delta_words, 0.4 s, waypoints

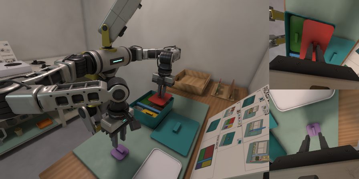R -43 370 325, 0 100 0, -60 0 -80, 30. L 162 330 613, 0 100 1, 80 0 -59, 11. Base. Camera 449, 2 44 90, 100 -4 0

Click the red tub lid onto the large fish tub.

R right 0 tipaway 0 L down 9 near 1 tipaway 0 close 11 B500500500
